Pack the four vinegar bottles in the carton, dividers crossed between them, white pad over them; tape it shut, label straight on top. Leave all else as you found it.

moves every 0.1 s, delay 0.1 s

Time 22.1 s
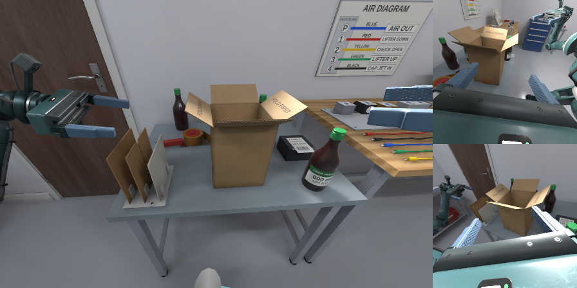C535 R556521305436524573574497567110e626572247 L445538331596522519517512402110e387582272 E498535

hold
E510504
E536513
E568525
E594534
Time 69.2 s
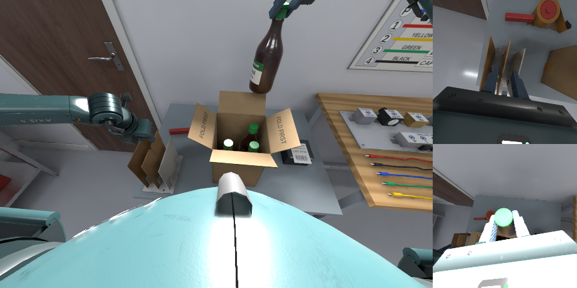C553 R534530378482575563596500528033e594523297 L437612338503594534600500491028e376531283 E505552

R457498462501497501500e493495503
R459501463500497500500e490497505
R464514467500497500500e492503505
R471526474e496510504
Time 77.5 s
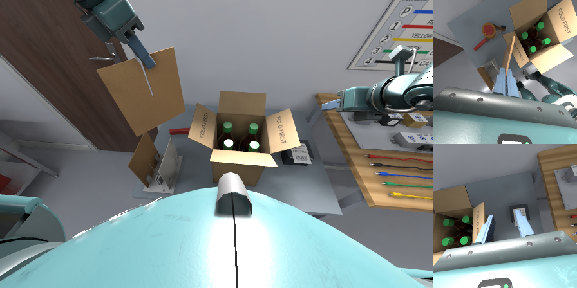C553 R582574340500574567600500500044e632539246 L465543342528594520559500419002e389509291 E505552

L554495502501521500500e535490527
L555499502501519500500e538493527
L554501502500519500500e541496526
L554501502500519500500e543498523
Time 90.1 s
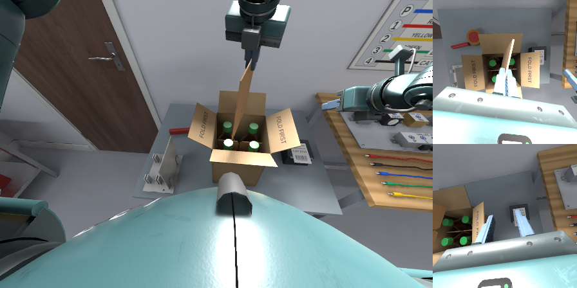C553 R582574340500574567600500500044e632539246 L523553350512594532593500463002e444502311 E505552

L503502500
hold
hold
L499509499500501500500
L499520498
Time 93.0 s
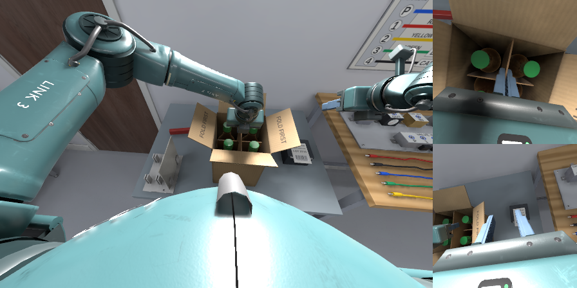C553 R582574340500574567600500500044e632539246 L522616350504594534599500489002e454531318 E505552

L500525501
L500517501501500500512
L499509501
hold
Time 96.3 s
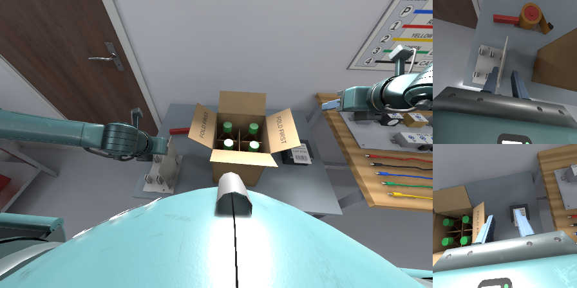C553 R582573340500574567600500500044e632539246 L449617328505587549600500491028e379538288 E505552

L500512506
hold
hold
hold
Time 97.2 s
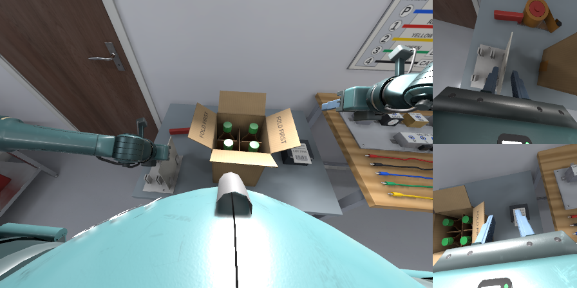C553 R582574340500574567600500500044e632539246 L449625332504586550600501491028e381543290 E505552

L502523512500501500500
L502521511
L501517510
L500510506e505502505
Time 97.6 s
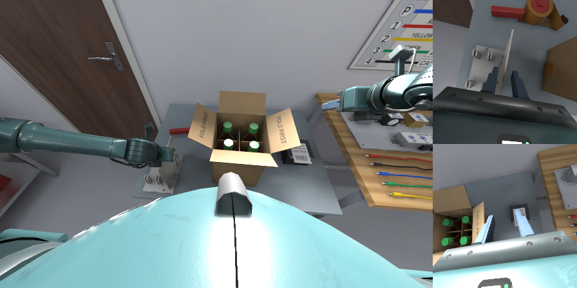C553 R582574340500574567600500500044e632539246 L449634336505587550600501490028e385547293 E505552

hold
hold
L500500499500500500472
hold
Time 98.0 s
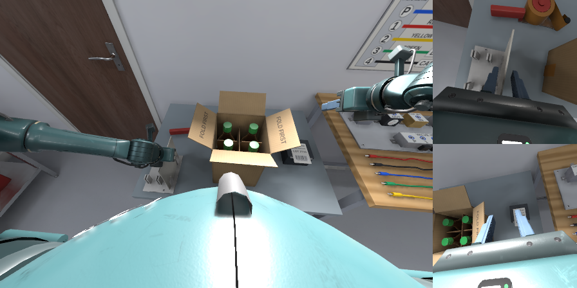C553 R582574340500574567600500500044e632539246 L449635337505586550600500490028e385547294 E505552

L500500500
hold
hold
hold
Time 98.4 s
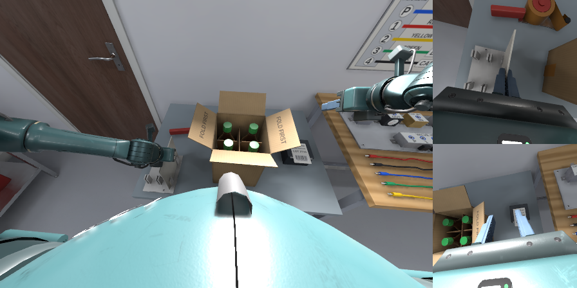C553 R582574340500574567600500500044e632539246 L449635337504586550600501490003e385547294 E505552

hold
hold
R499502498500495500460 L500489500
R497504496499490499460 L500476500
R496506494498486499460 L501464499500500499500
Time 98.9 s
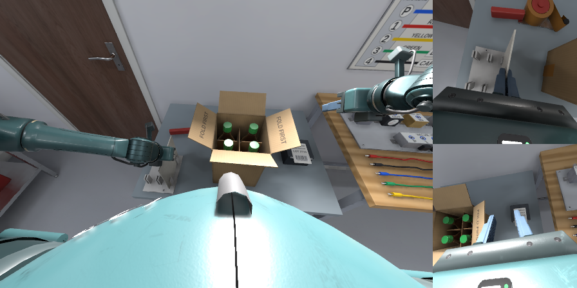C553 R581575339496575566600500507031e632539244 L449630337505586550600501490002e384545293 E505552

R494507494498483499500 L501456500e490478491
R494508493498482499500e500500494 L501451500500500498500e489475488
R494509492498481499500e501497492 L501449500499500497500e488476484
R495508492498481499500 L500447499499500496500e488480482
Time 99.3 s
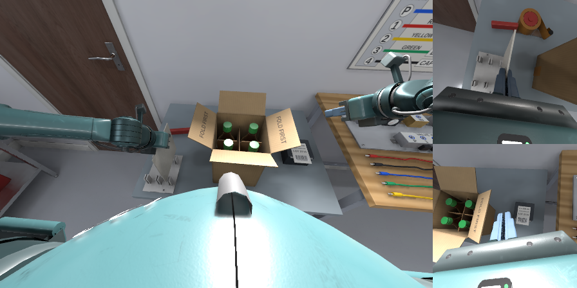C553 R579578336480577560594499533000e633538240 L450610337507587550599498490002e379535288 E505552

R495508492498482499500 L500445500500500496500e489480482
R494509492497482499500 L501445500500500496500e490482483
R494509492498482498500 L501445500499500495500e493483484
R494509491498481498500 L502445499499500495500
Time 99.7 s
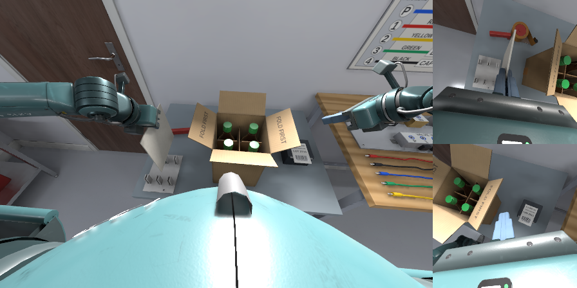C553 R576582332466580550582499557000e633538239 L450586337513586549599491490002e375527280 E505552

R495508491498482499500 L504446499499500494500
R496506493498485499500 L511449501499500490500
R497506495498488499500 L518454503499500485500
R498504497499493499500 L524464504498500482500
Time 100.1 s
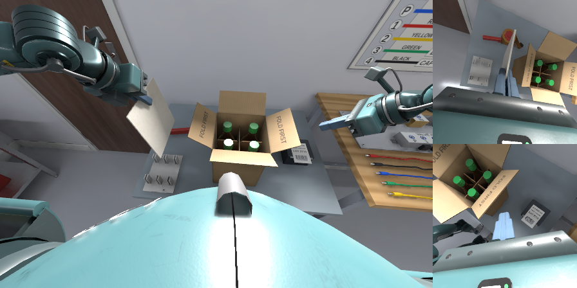C553 R574585329457582538567500575000e633539240 L454564337525584548597477490002e374522277 E505552

L527473505498500481500
L528479505498501481500e502497503
L529482505499501481500e503497504
L531487506499500481500
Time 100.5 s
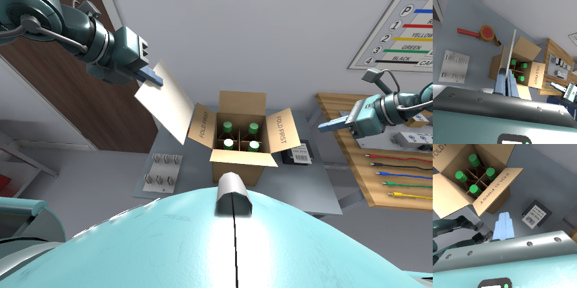C553 R574585329456582537565500576000e633539241 L466554339547575545587451491002e375521278 E505552

L535494506498500481500
L540506507498500482500
L544517509499500483500
L545526510499500484500
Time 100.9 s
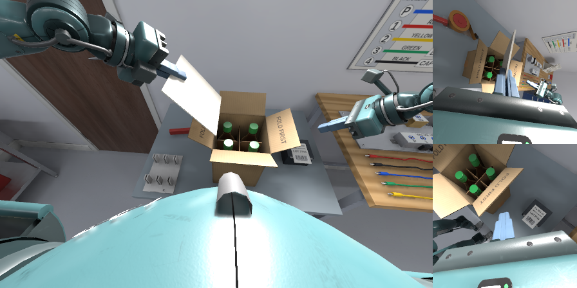C553 R574585329457582537565500576000e633539241 L483556343566562544571429493002e379523286 E505552

L544531509499501485500e521517529
L542535507500501488500e523521529
L539535507500500492500
R500500500 L530530505500500496500
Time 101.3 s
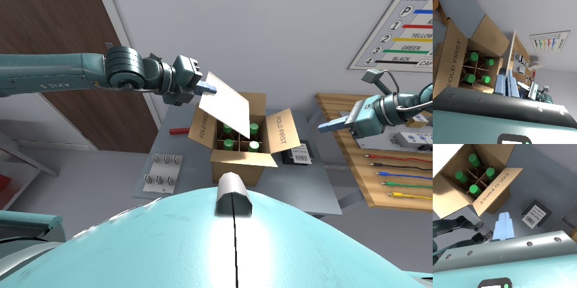C553 R574585329457582537565500576000e633539241 L501570346576550542557418494002e389533298 E505552

L520522504
L509512502
hold
hold
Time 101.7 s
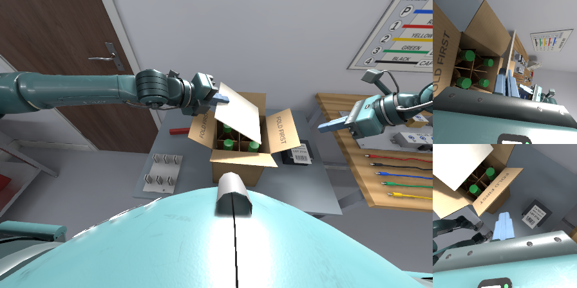C553 R574585329457582537565500576000e633539241 L507576347576549543556417494002e393538302 E505552

hold
L504509500
L508517499
L510523498e509519505
L509524498500499499500e509519504
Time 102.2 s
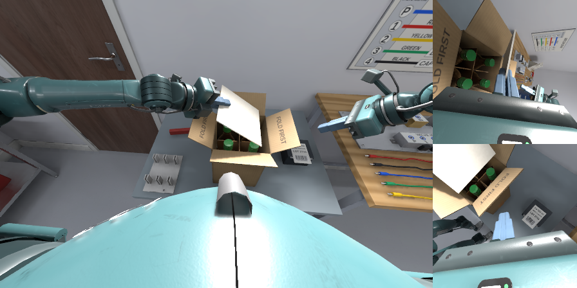C553 R574585329457582537565500576000e632539241 L509580346576549543556417494002e396544304 E505552

L508522498e506519502
L505518499
L504516500
L503514500500500501540
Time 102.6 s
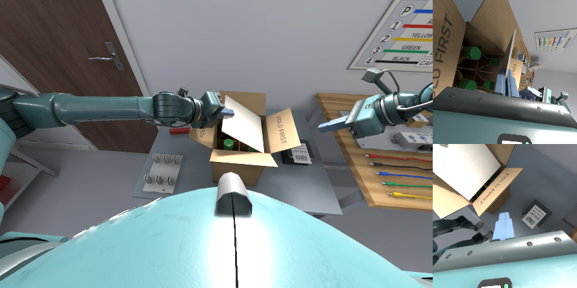C553 R574585329457582537565500576000e633539241 L512589346576548543555417495002e398551304 E505552

L501508500500500501540
L500503500500500500540
L500500500500500500540
L500500500500500500540
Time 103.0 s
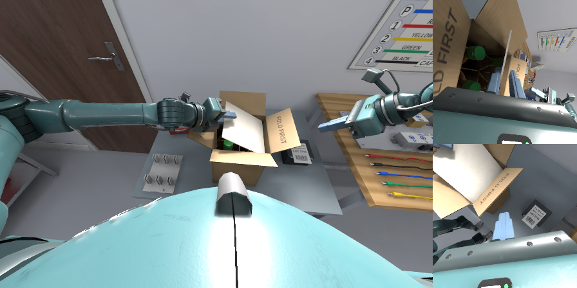C553 R574585329457582537565500576000e633539241 L512592346576548543556417495028e399552304 E505552

L500500500500500500540
L500500500500500500540
L500499500500500500535
hold
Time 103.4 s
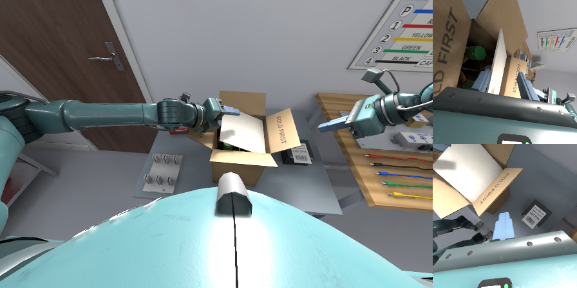C553 R574585329457582537565500576000e633539241 L512592346576549543556417495064e399552304 E505552

hold
hold
hold
hold
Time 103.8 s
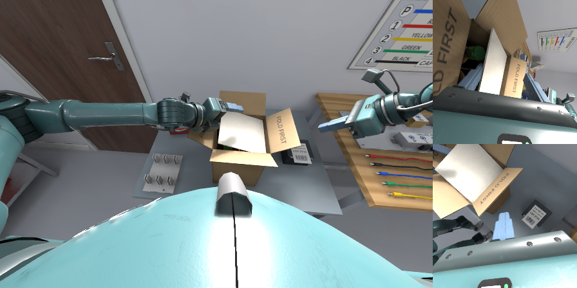C553 R574585329457582537565500576000e633539241 L512592346576549543556417495086e399552304 E505552

hold
L501501500501500505500
L501503500501500510500
L502503500501500515500e514478513
L502503500501500518500
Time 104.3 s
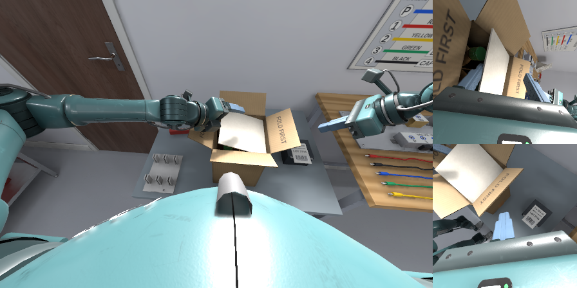C553 R574585329457582537565500576000e633539241 L513593346569557544566425494086e402547307 E505552

L503503500502500519500
L502503500502499519500e525477514
L499498500502499517500
L495491500501500515500
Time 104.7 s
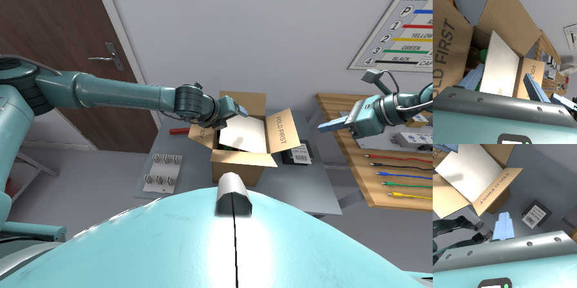C553 R574586329457582537565500576000e632539241 L513594346551572546584446492086e412538313 E505552

L490481501500500509500
L486470502500500503460e489476494
L485462502501502501460e485476491
L486461502502505502460e483475489
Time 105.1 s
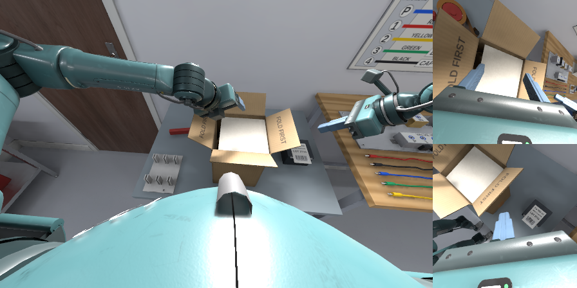C553 R574585329457582537565500576000e633539241 L508582346545576546588454490075e409527311 E505552

L483476505504510504460
L479494507505515506460
L477504508506517506460
L477506508506517506460
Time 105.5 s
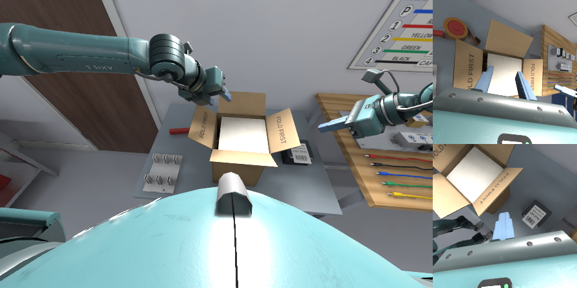C553 R574585329456582537565500576000e633539241 L500576349549576542587461469039e401524306 E505552

L477507508506516507461
L477506508506517507500
L477506508506517507500
L476507508506517507500
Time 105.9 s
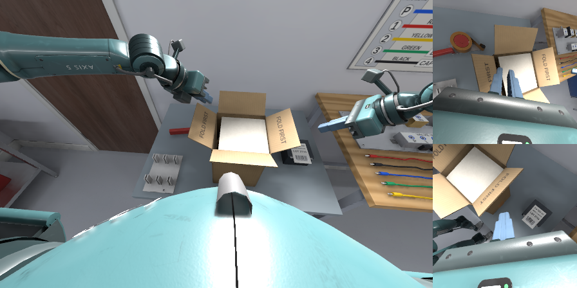C553 R574585329456582537565500576000e632539241 L490579352552577537579473446003e394525302 E505552

L477507507506517507500
L477506507506517507500
L477506507506517507500
L476506507507517506500
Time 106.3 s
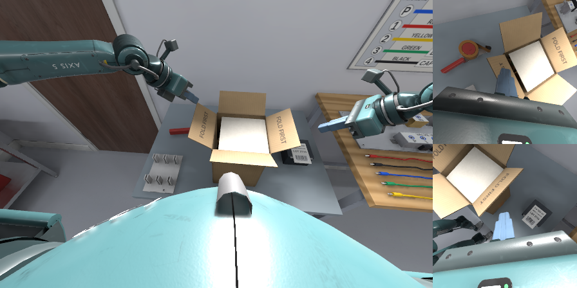C553 R574585329456582537565500576000e632539241 L480582356553579530565485426000e389528298 E505552

L476506508507517506500
L477506508506517507500
L481505506505515506500
L485503505504511504500
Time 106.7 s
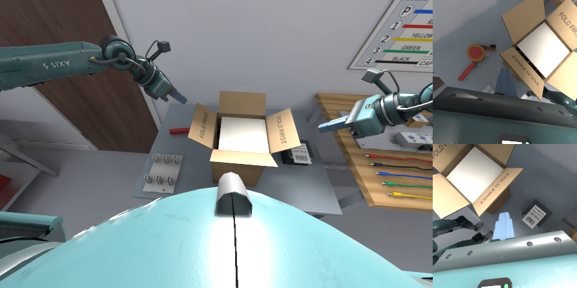C553 R574585329457582537565500576000e633539241 L471584359553581525546497411000e386531295 E505552

L491502502502506503500
L497501501
hold
hold
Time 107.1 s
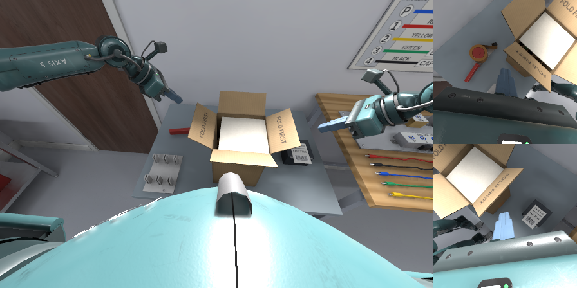C553 R574585329457582537565500576000e632539241 L468585359552582524541500409000e385531295 E505552

R496510500 L503511499e502500502
R492522500 L506524498e504503504
R487535501 L510538498
R481541501 L515544497500501500500
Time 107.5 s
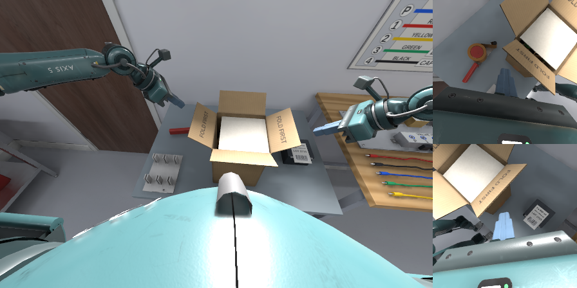C553 R571593329457582537565500576000e632540243 L471593359552582524541500409000e387532297 E505552

R471530502e495508521 L526531496
R464513502e493505526 L536512495501502500500
R465490502500503500500 L537488495
R470474502500508501500 L532474495
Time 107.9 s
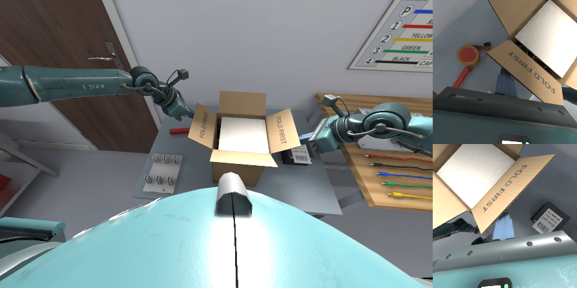C553 R558600330457582538566500575000e630544252 L484601356553582523539500408000e395535303 E505552

R468470503500511501500 L534471495
R464476503499512500500 L540479495
R460487503499513500500 L544493495
R458497503500514501500 L544504496500500499500
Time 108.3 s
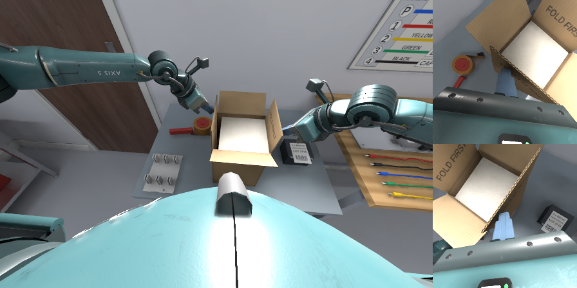C553 R543590331465582545579500562000e625544264 L500592355552582523539501408000e405530310 E505552

R459510503500515501500 L539519495
R463521502499515501500 L532528496
R471530501499515501500 L522530497
R478533500499515501540e472523524 L513526498500501499540
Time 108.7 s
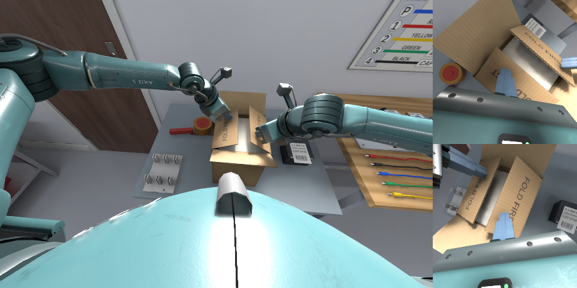C553 R528597332475582552590500543000e614553280 L513602353553582523539500408000e417535315 E505552

R483526500499515500540e474518521 L505517499500500500540
R484515499499515500540 L501508499500500500540
R485508499499516500533 L499503499500500500540
R486505499499515500500 L499501500499501500540
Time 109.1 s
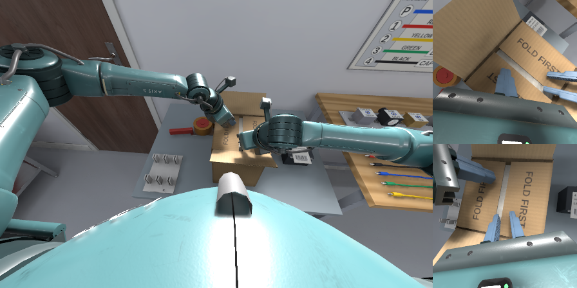C553 R521604332488582556598500521030e603559289 L515605353553582523539501408000e418537316 E505552

R487503499499513500500 L499495502499503501540
R489503499499511500500 L499486505499506502540
R494503499499506500500 L500479507500509502540
R498503499499502500500 L500477508500510503540
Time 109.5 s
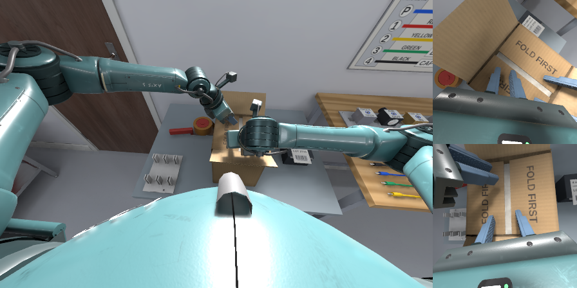C553 R517604332497581558600500506044e594562294 L515600354553583518531501405029e419535316 E505552

L500478511499511503540
L500479514499511503540
L500481517499512503540
L501482519500512503540
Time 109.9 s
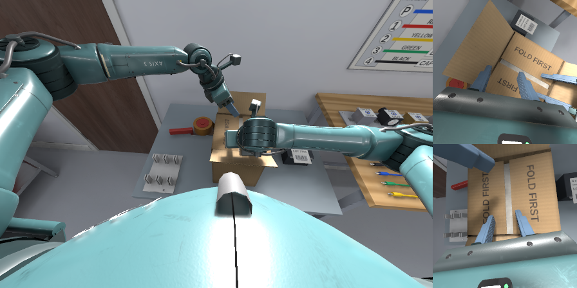C553 R517603332497581558600500505044e594562294 L515591360552585508515501401065e423534317 E505552

L500485522500512503540
L500488523500513503536
L500495524499513503500
L500503523499512503500
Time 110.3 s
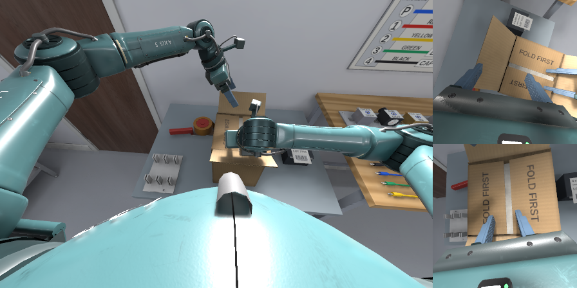C553 R517603332497581558600500505044e594562294 L515586370549587498496500400101e435535319 E505552

L499517515500508502500
L499528507501504501500
L498530502501501501500
L499522499
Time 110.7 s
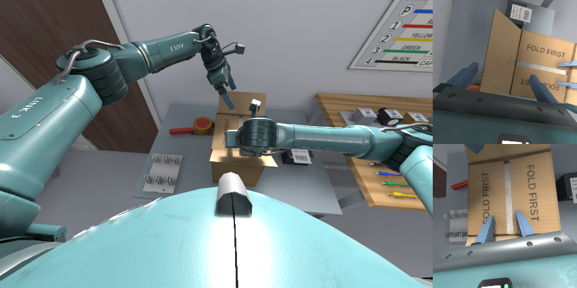C553 R517603332497581558600500505044e594562294 L515595374547588494488500401110e443540319 E505552

L499508492
L498496484
L496485477
L496481472e471483498
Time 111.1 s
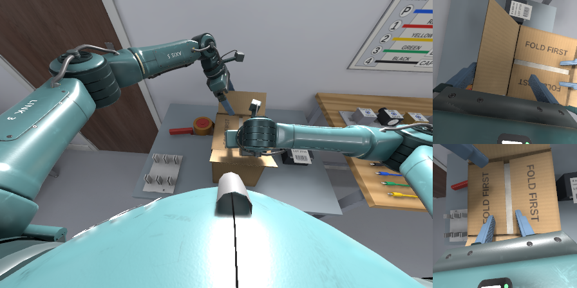C553 R517604332497581558600500505044e594562294 L515594368547588496488501401110e435539319 E505552

L496485466e474482497
L496491464499500500466e473487495
L496501464
L496510469499501500460
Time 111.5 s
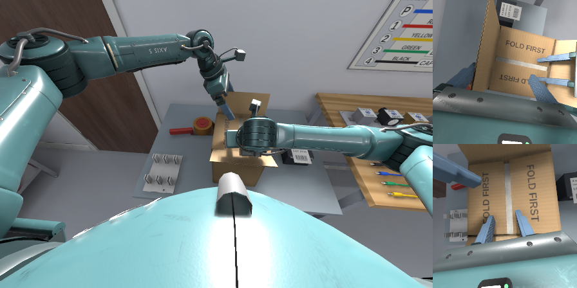C553 R517603332497581558600500505044e594562294 L513590354547588495489501401100e423533317 E505552

L497522479499501500462
L499532488
L499533495
L499527498
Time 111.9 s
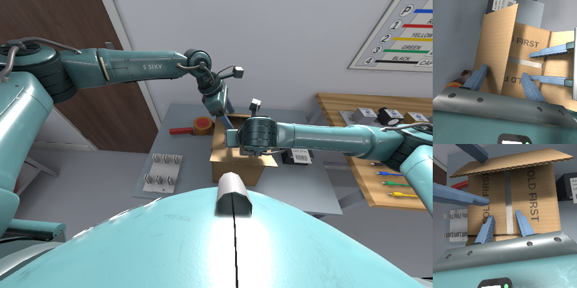C553 R517603332497581558600500505044e594562294 L512600347547588495488501401064e420537316 E505552

L500516500499500501500
L500507502
hold
hold
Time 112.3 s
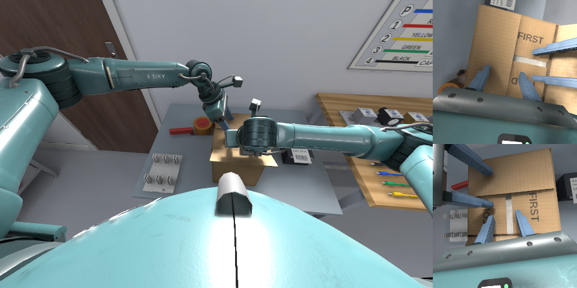C553 R517603332497581558600500505044e594562294 L512603347547588495488500401062e421539316 E505552

hold
R502497498499495500540
R502490495499490500540
R504480493499484500540
R504472492500479500540 L500502503500500500460
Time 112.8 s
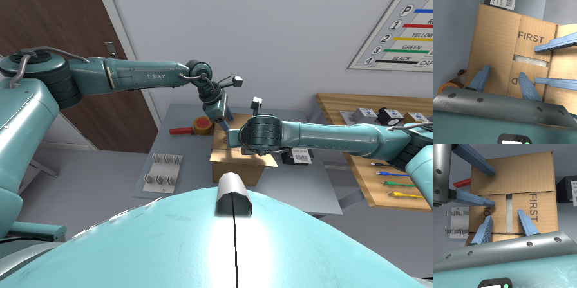C553 R517600331491582557599500515063e599559292 L512603347547588494488500401062e421539316 E505552

R504469490500477500540e527474487 L500502506500500500460
R504471489500476500533 L501502510500500500460
R503476488500474499500 L501503510499500501460
R502482487500473499500 L501503510499500501460
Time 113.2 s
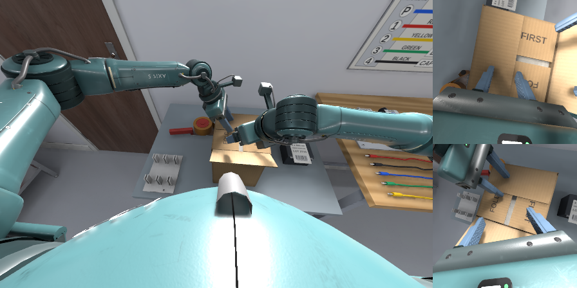C553 R519588326473582550588500548099e610549286 L512604349547588494487500401040e423540317 E505552

R502489488499473499500 L501503516501499500463
R501494489499474498500 L501503514
R501496488499474498500 L500503511
R501496487499473498500 L500503506
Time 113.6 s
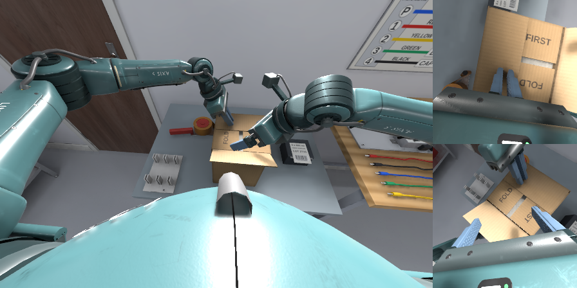C553 R519584320458584535562499578109e616546280 L513604353547588494488499401002e425541317 E505552

R501496486499473498500
R501497486499473498500
R502502488499475498500
R503509489499477498500e500499500
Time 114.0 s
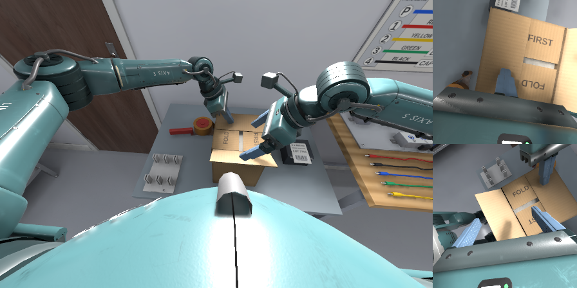C553 R520582314450586514527499596109e617545278 L513604353547588494488500401000e425541317 E505552

R502522494499485498500e499507500
R501532499500493499500e498514499
R500532501e499513498
R501524503
